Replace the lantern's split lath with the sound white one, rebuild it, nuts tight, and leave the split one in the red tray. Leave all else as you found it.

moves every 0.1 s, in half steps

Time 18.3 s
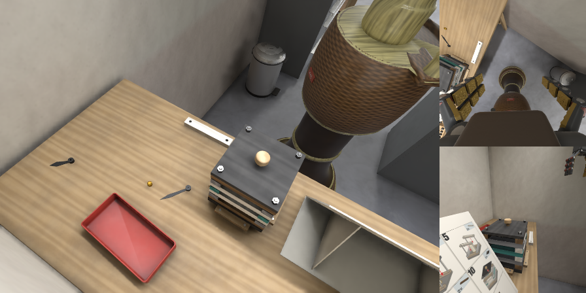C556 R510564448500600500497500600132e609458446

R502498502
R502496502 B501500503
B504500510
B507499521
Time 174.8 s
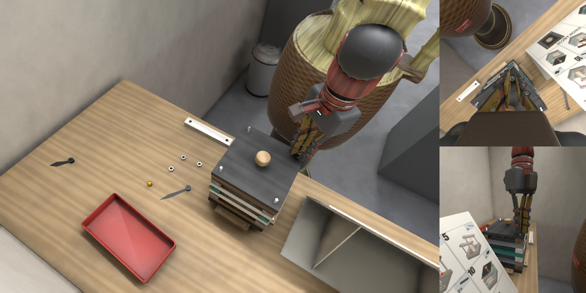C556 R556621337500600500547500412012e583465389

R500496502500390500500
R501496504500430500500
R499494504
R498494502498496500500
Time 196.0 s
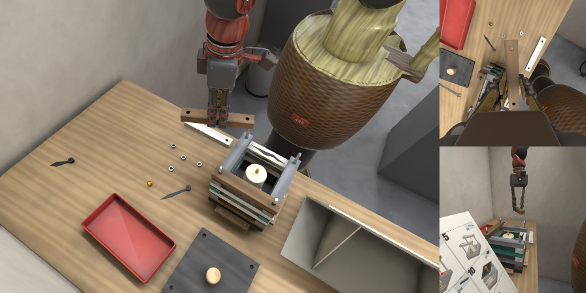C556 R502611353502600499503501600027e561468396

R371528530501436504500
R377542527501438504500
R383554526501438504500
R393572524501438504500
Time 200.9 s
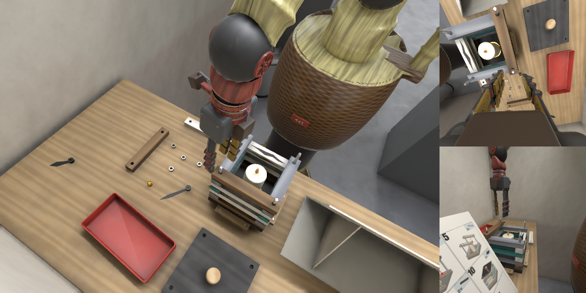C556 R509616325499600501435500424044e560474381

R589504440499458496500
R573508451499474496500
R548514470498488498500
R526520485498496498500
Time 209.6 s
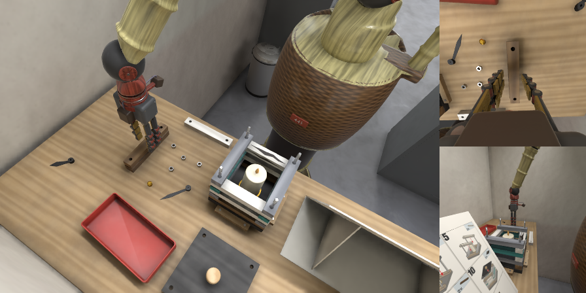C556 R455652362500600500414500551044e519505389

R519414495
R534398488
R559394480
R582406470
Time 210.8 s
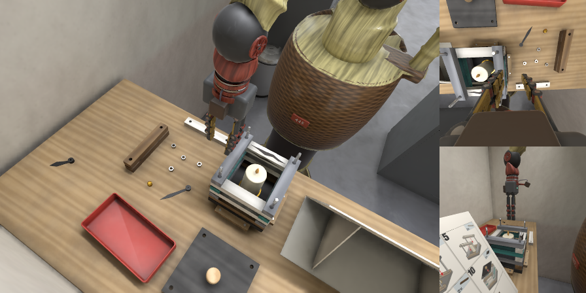C556 R510622342499600501414499551044e560472387

R569512476
R540520487
R518526497
R504524501
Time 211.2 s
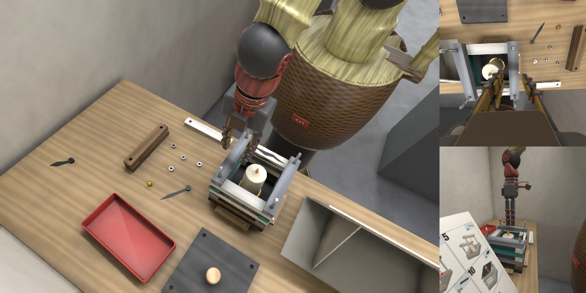C556 R518626339500600501414499551044e563473384

R500514502
R501504504
hold
hold
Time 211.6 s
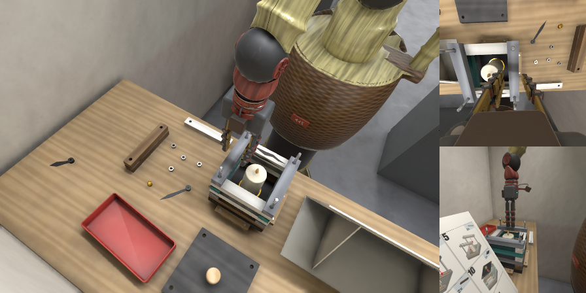C556 R518628340500600500414500551044e562474384

hold
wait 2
R498498502
hold
hold
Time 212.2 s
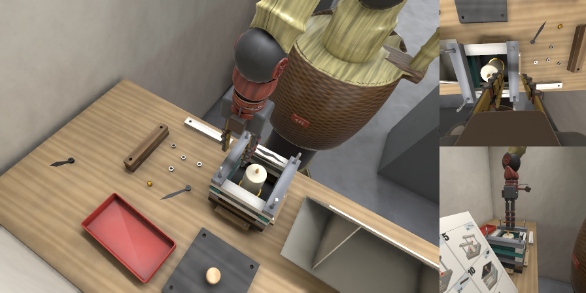C556 R518628339500600500414500551044e561474383

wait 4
R499512504
R499528504498502500460
R499532504498502500460
R498524502500500500460
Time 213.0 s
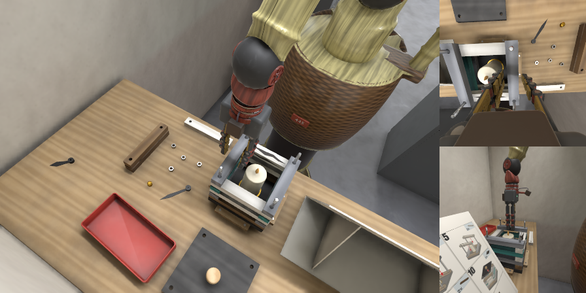C556 R517633340500600500415500552044e559477382

R500510502
hold
R502496502498500502460
hold
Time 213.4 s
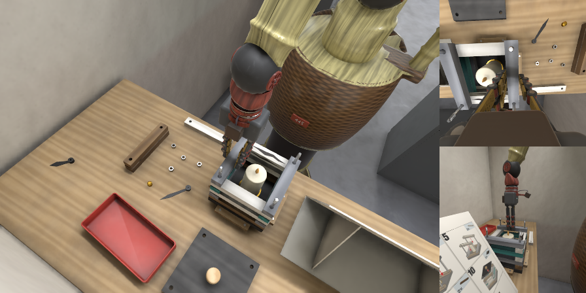C556 R517634340500600500414500552028e558478381

R500498502500500500500
hold
hold
hold
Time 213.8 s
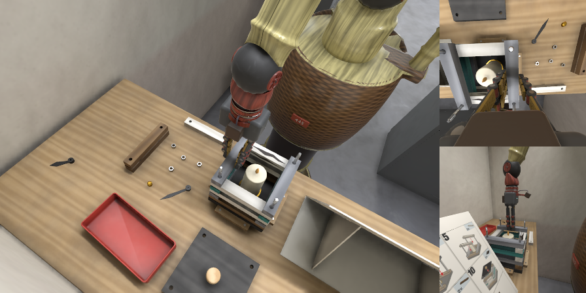C556 R517634340500600500414500552027e558478381

hold
R500480502
R500460502
R500446502
R501442504
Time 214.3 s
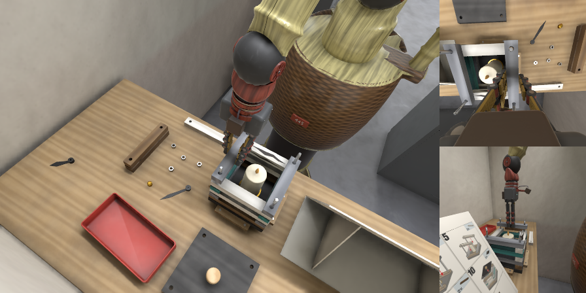C556 R517628340500600500414500552027e561474384

R500442502
R500440500
R500444502
R497446505
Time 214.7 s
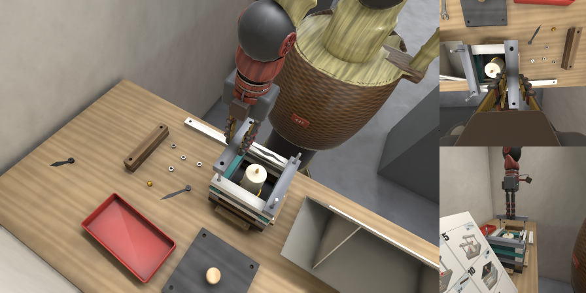C556 R517617340500600500414500552027e567469389

R486458511
R469472521
R442484538
R416488553
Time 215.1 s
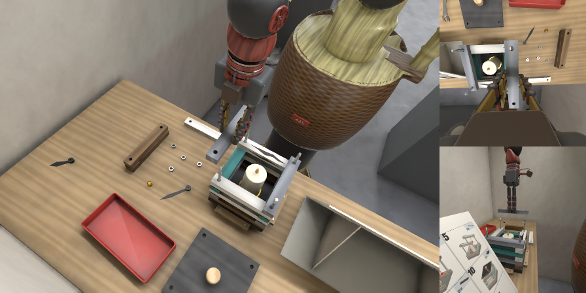C556 R511610343500600500414500552027e566467392

R399494564
R392500569
R390506571
R392512571
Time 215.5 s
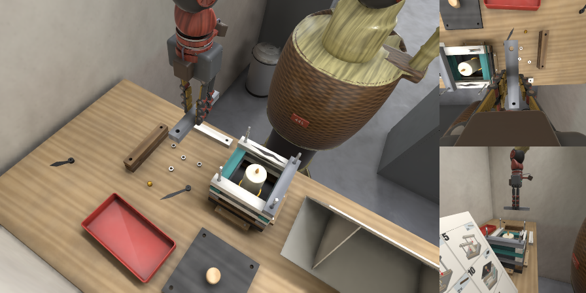C556 R489611356501600499414501552027e555470396

R394520569
R396532566
R399546564
R407558560
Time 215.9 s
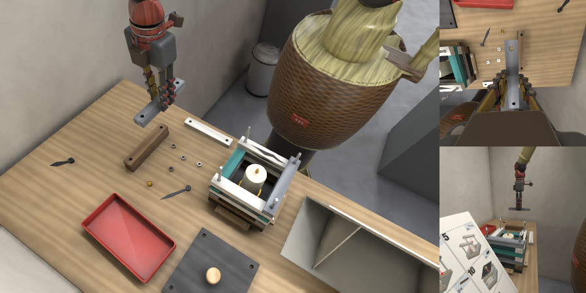C556 R467617370501600500414501552027e539478399

R416574555
R429588547
R444604538
R458612527
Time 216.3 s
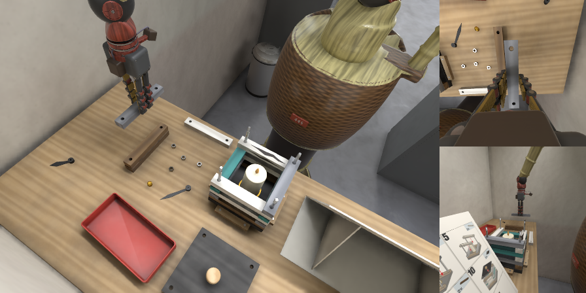C556 R450635379501600500414501552027e523493400

R475612518
R488606510
R497584505
R502562502
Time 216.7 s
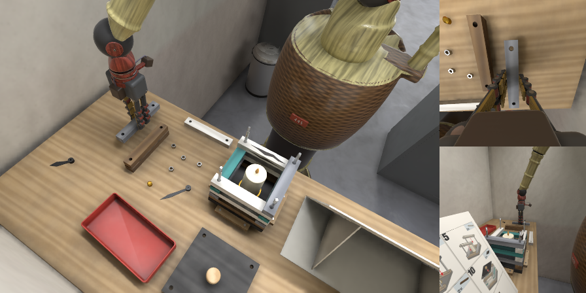C556 R446657382501600500414501552027e512509400

R502538500
R504526499
R502512500
hold
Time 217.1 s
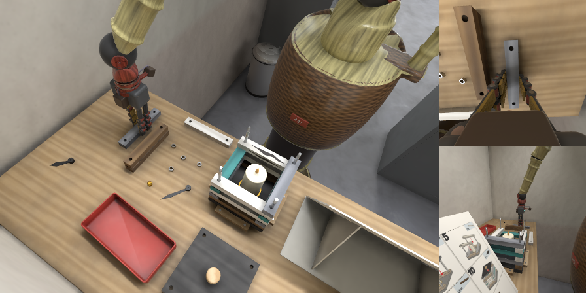C556 R446664382500600500414500552027e510513399

hold
R504498499500500500517
hold
hold
hold
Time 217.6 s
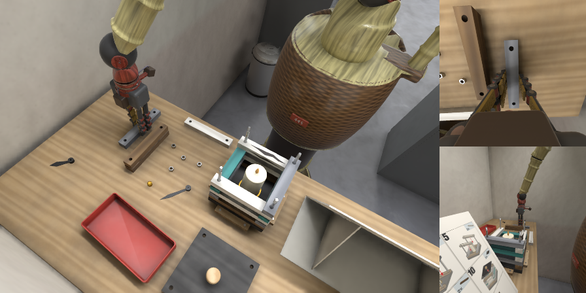C556 R446664382500600500414500552029e510513399

hold
hold
R502496502
hold
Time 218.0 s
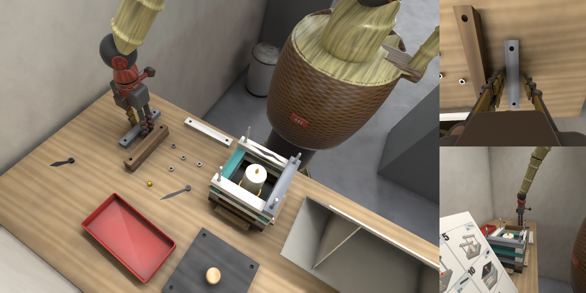C556 R446664382500600500414500552044e510513399

hold
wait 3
R506494499
hold
hold
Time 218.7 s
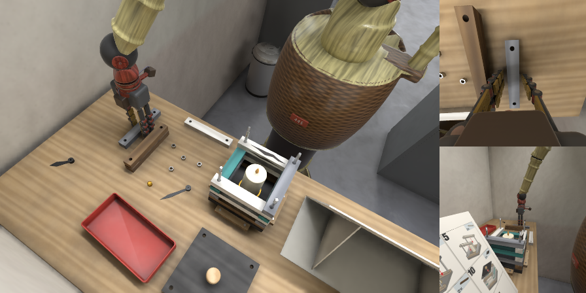C556 R446664382500600500414500552044e511513399

hold
R502482500
R502464500
R504444499
R510432498
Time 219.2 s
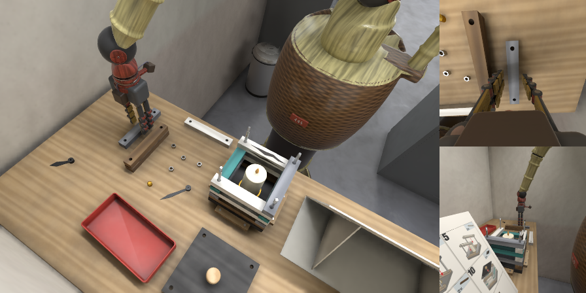C556 R446658382500600500414500552044e513509399

R522412488
R539400477
R561400463
R579412452
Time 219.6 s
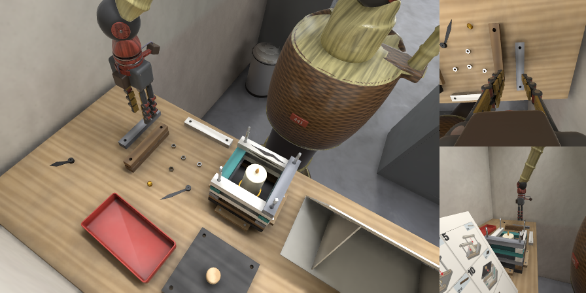C556 R453640378499600500414499552044e523494399

R594428443
R599440440
R605454438
R607464437
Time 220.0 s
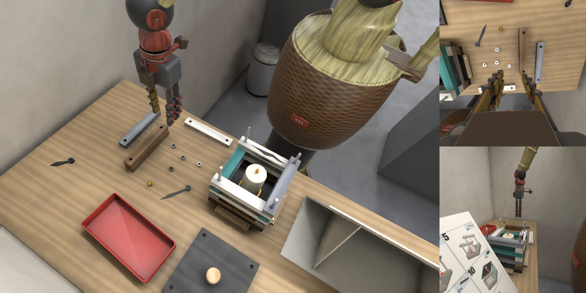C556 R473627366499600500414499552044e539481395

R609472435
R611476435
R613480434
R613484434
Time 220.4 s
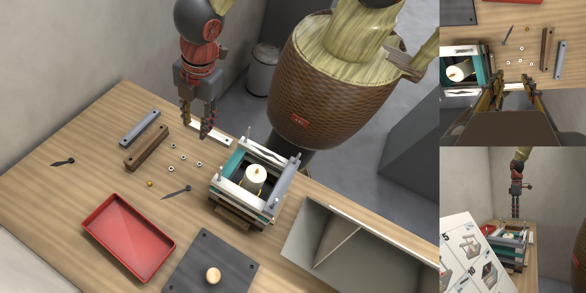C556 R495623353499600501414499552044e553474391

R612488432
R612492432
R612496432
R611498435
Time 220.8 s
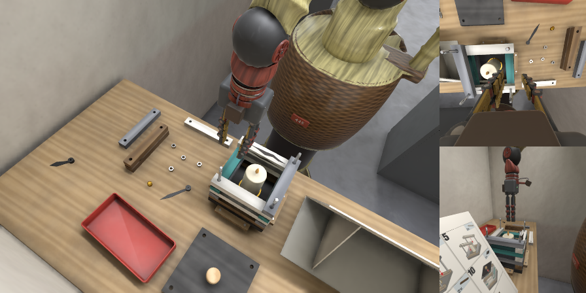C556 R518621339499600501414499552044e565471386

R611500435
R609502437
R598504445
R579508454
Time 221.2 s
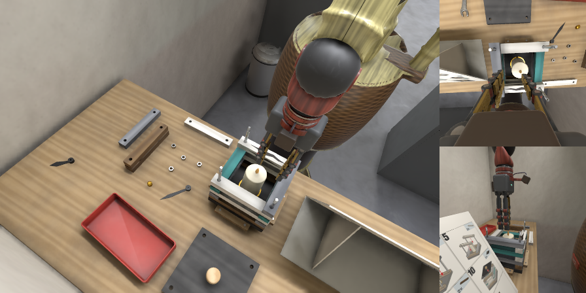C556 R540622326499600501414499552044e575470381

R552514469
R528520483
R511522496498500498500
R504520501
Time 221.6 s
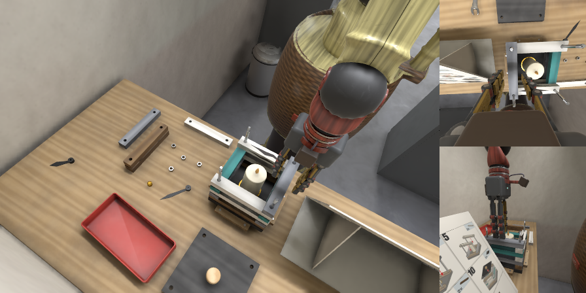C556 R547626321500600501414499552044e576472377

R501510504
hold
hold
hold
R500498502
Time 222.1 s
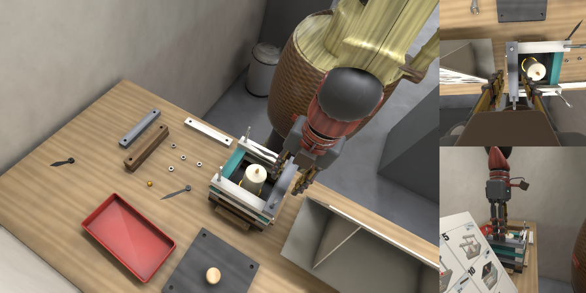C556 R548627322500600500414500552044e576473376

R498500502
hold
R499498504
hold
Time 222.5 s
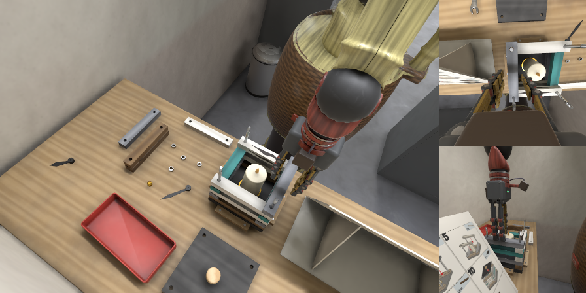C556 R547628322500600500414500552044e576473376

hold
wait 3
R501512504
R501526504500500500460
R501532504500500500460
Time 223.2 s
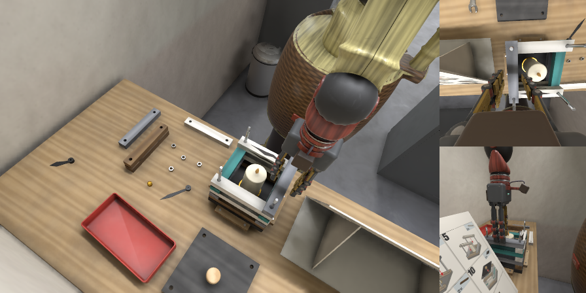C556 R548631322500600500414500552044e575475374

R498524500500500500460
hold
R501500504498500500460
R501496504
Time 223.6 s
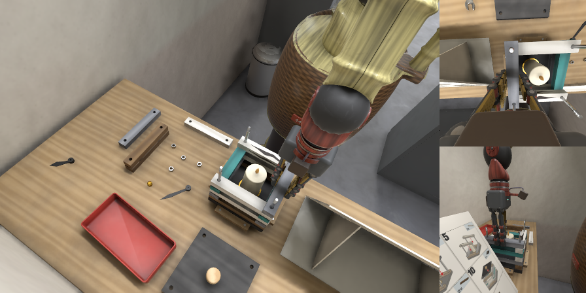C556 R547634321500600500414500552028e574477372

hold
hold
hold
R499480504
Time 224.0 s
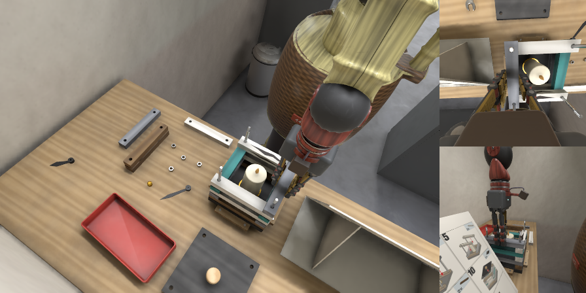C556 R547634322500600500414500552027e574477372

R499460504
R501446504
R501442504
R500442502
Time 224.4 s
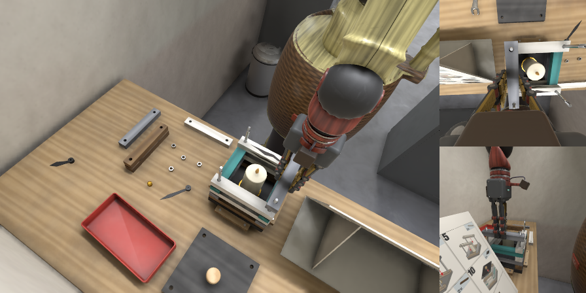C556 R547625322500600499414500552027e577472378

R500442502
R498442502
R497444505
R482458513
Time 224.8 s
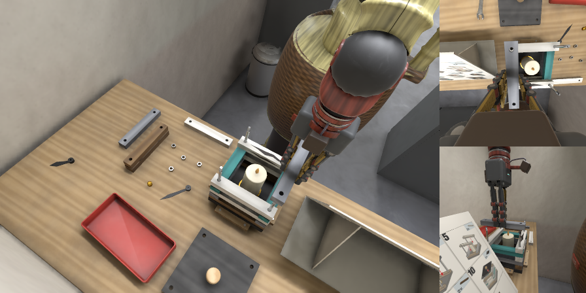C556 R547614322500600499414500552027e580466384

R464474524
R436486541
R414490553
R399492564
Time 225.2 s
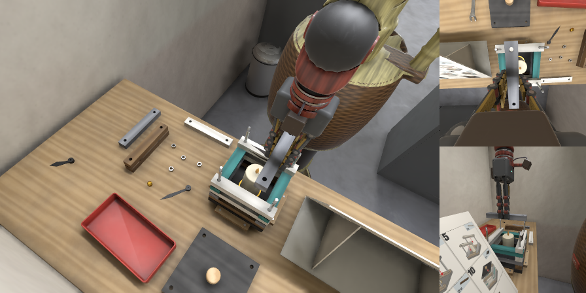C556 R536610329501600499414501552027e576465389

R392494571
R388496572502500502500
R388500572
R388504572
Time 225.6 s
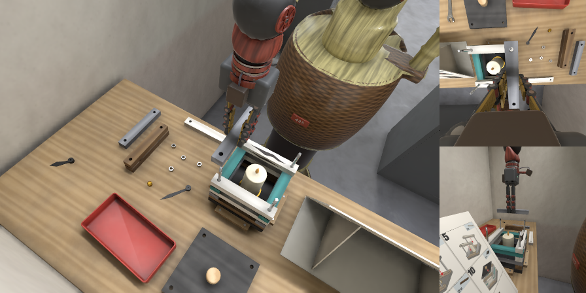C556 R513610342501600499414501552027e567467392

R388508572
R390510571
R390514571
R390520569
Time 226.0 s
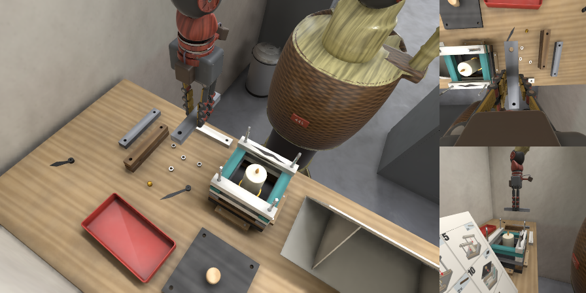C556 R490613356501600499414501552027e554471395

R392528567
R396536566
R400544566
R403556561
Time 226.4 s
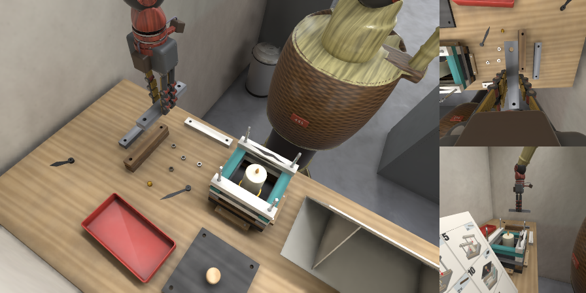C556 R467620369501600500414501552027e538480398

R410568558
R423584550
R436596541
R456604528
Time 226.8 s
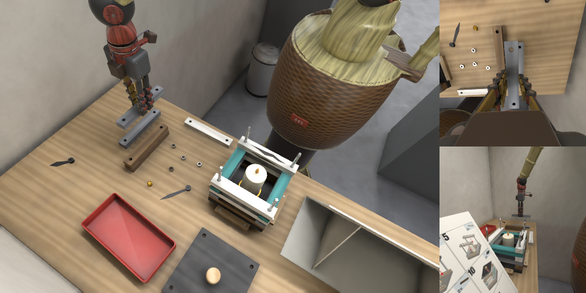C556 R450637380501600500414501552027e522495400

R472602517
R489584508
R498562502
R502540500
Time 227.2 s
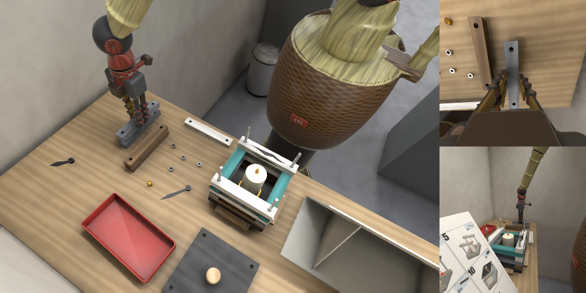C556 R445655382500600500414500552027e513507400

R504526499
R502510500
hold
hold
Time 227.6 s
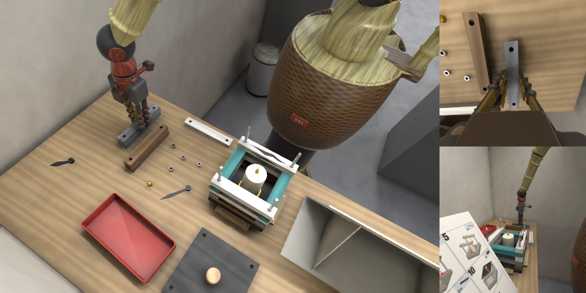C556 R446659382500600500414500552027e512510400

R502496500
hold
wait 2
R504496501500500500517
hold
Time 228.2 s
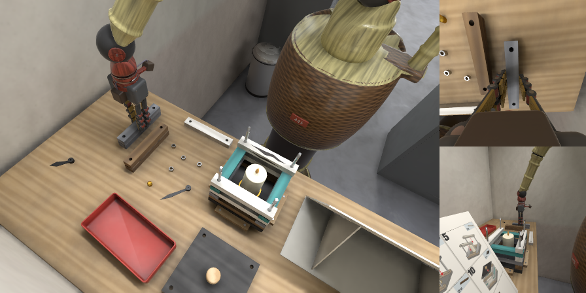C556 R446659382500600500414500552027e512510400

hold
hold
hold
hold
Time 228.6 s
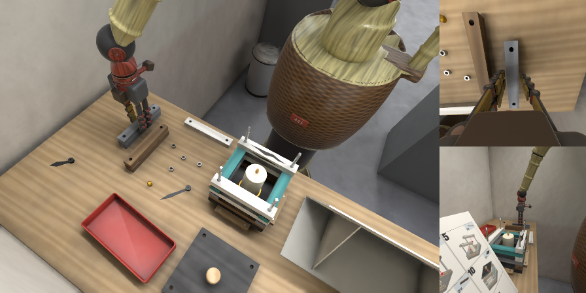C556 R446659382500600500414500552042e512510400

hold
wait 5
R504496499
hold
R504494499
